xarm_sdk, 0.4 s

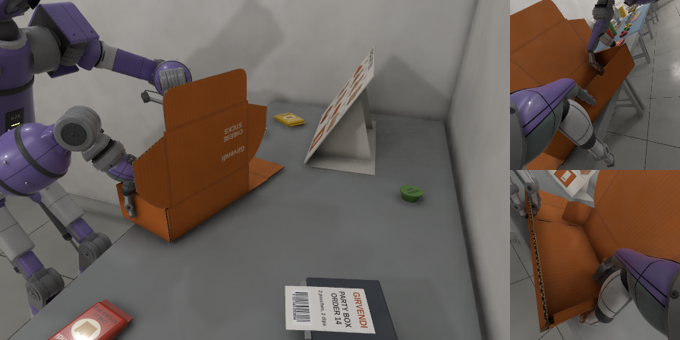R 603 -106 888, -1 0 -100, 84 53 -1, 62, tips 16 7 124, 21 84 126, 4 84 126, -13 85 121. L 513 121 892, 16 -16 -97, -70 68 -23, 96, tips 15 9 124, 21 -98 127, 4 -106 125, -13 -103 122. Base. Camera 1082 -598 1336, -39 79 -47, 90 44 0
right.set_servo_cartesian([602.7, -105.5, 888.2, -179.6, 0.0, 122.3])
right.set_gripper_position(546)
right.move_thumb(15.6, 7.3, 124.3)
right.move_index(21.0, 84.1, 125.6)
right.move_middle(3.7, 83.8, 125.6)
right.move_ring(-12.6, 85.0, 121.5)
left.set_servo_cartesian([513.3, 120.9, 892.4, -167.0, -0.5, -134.4])
left.set_gripper_position(847)
left.move_thumb(15.2, 8.5, 124.1)
left.move_index(20.6, -97.8, 126.6)
left.move_middle(3.8, -106.5, 124.5)
left.move_ring(-12.9, -103.2, 121.9)
base.move(0.0, 0.0, 0.0)

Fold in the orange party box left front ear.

right.set_servo_cartesian([599.4, -98.2, 887.0, -180.0, 0.7, 124.8])
right.set_gripper_position(413)
right.move_thumb(20.6, 13.2, 124.3)
right.move_index(21.0, 83.8, 125.6)
right.move_middle(3.8, 83.8, 125.5)
right.move_ring(-12.5, 85.2, 121.5)
left.set_servo_cartesian([513.8, 118.3, 893.3, -166.5, -0.4, -134.8])
left.set_gripper_position(850)
left.move_thumb(14.7, 9.3, 123.9)
left.move_index(20.8, -121.3, 116.1)
left.move_middle(7.8, -94.0, 126.5)
left.move_ring(-13.0, -103.3, 121.9)
base.move(0.1, 0.2, 0.0)
